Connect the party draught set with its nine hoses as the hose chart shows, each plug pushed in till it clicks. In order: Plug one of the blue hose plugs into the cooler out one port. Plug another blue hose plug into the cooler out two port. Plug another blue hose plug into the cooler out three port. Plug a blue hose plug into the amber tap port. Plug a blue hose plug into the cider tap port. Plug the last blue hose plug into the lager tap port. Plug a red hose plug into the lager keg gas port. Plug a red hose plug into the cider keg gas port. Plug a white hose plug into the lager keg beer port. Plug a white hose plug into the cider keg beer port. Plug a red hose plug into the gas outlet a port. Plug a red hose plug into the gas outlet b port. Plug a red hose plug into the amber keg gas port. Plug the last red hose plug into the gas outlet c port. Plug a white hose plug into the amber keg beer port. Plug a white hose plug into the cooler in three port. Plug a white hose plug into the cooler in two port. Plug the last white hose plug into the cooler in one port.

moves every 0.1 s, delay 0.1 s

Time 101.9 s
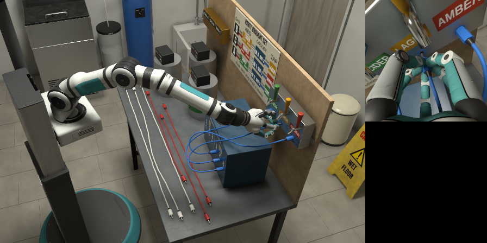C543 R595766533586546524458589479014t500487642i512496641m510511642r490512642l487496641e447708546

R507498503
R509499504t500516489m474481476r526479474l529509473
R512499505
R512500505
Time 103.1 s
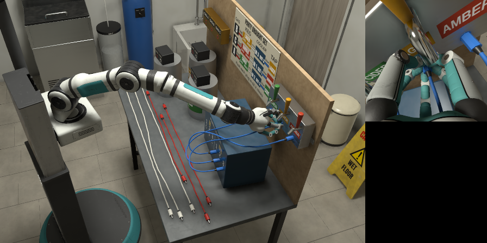C543 R599766534586546523458588479013t500487641i512496641m511511642r489511642l487496641e450713547

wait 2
R497498500t500510494i485505490m489487489r511487489l515505490
R498498500t500501500i499500500m500499500r500499500l501500500
R496498499t500499500i501500500m500501500r500501500l499500500
R494498499
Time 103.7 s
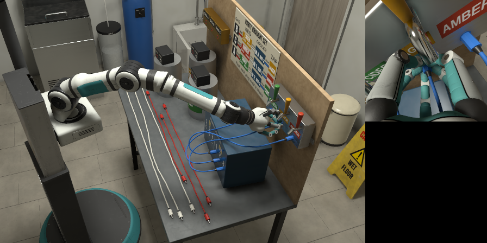C543 R599765534586546523458588480015t500486642i513496641m511511643r488512643l487496642e450713547

R491499498t500500499i500500499m500500499r501500499l500500499
R487498496t500499499i500500499m500500499r500500499l500500499
R483497495t500496499i503499499m501503499r498503499l497499499
R481495495i503499500m502503500r498503500l497499500
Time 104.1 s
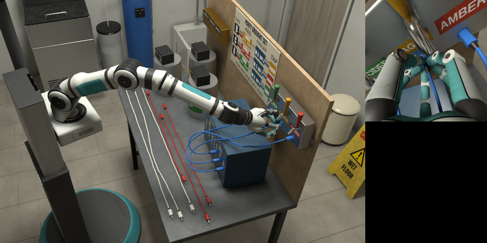C543 R596765533586546523458588479018t500484642i514495641m512512643r488513643l485495642e448709547

R477488495t500494502i506498502m503505502r497505502l494498502
R471481494t500493504i508498504m503506503r498506503l492498504
R460480494500500501500t500493504i508497504m503507503r498506503l492497504
R450485495500500503500t500494503i507498503r498505502l494498503
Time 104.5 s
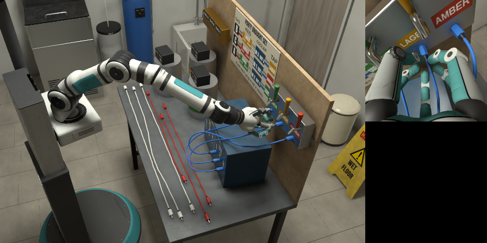C543 R587761531586546523458589480029t500478643i520494643m515517644r485517644l480493643e441699546

R443493499501500505500t500496502i505498503m501504502r498504502l496499502
R441503504502500506500l497499501
R445511516501497507500
R450516529501495507500t500499500
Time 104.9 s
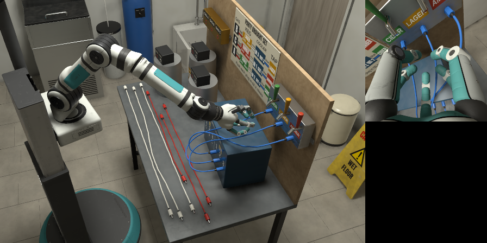C543 R563758530583550523453586481040t500472646i527491646m517523646r483522646l474492646e425683549

R456519539501493506500
R462520545501492505500
R467521548501490504500
R470521550501489504500
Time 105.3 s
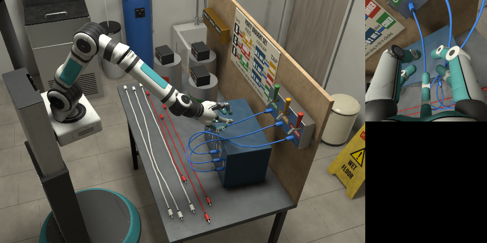C543 R544766546577556531448583478041t500471646i527491647m517523647r483523647l473491646e415675554

R472521551501489503500
R472521551501489503500
R472521550501488503500
R473521550501488502500
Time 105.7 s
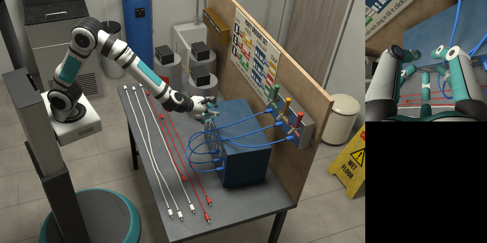C543 R532776568568559543449581470041t500471646i527491647m517523647r483523647l473491646e413673559

R473521550501488501500
R473521550501488501500
R473521550500487502500
R473521550500487501500
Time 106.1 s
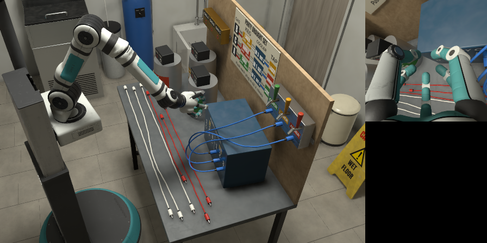C543 R520785591558560555453580462041t500471646i527491647m517523647r483523647l473491646e414674564

R474521550501487501500
R474523549501487501500
R475524549501486500500
R476525549501486500500
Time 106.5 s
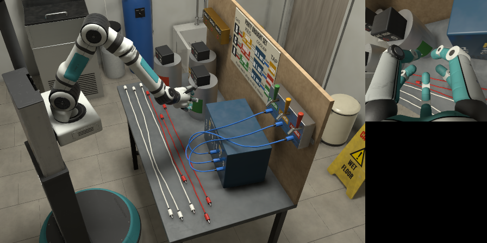C543 R508796614545561565460579454041t500471646i527491647m517523647r483523647l473491646e419676570

R477527548500487500500
R478529547500487500500
R480530547501487500500
R481532546501487499500
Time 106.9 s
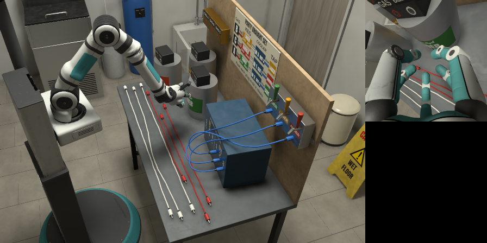C543 R498808636531561573470579447041t500471646i527491647m517523647r483523647l473491646e427683579

R482533546501488498500
R483534546501489498500
R485535546501489498500
R488536545501489497500
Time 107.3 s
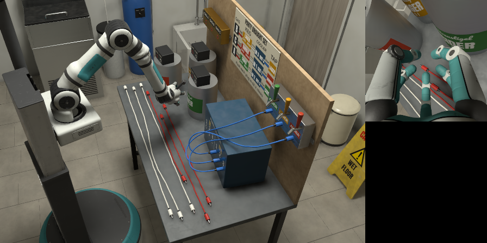C543 R490823657518560578482580443041t500471646i527491647m517523647r483523647l473491646e436694592

R492536544502490495500
R497534542503491495500
R504529537503493495500
R509524530503495494500
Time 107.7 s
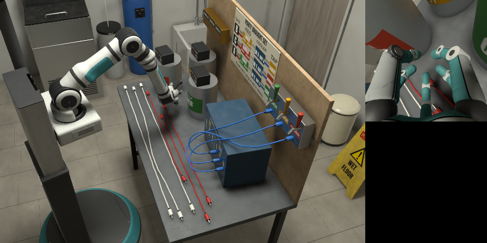C543 R487839677509557582496582443041t500471646i527491647m517523647r483523647l473491646e443711606

R512518522503497494500
R512513516502499496500
R508506508501500498500
R503501501501500499500
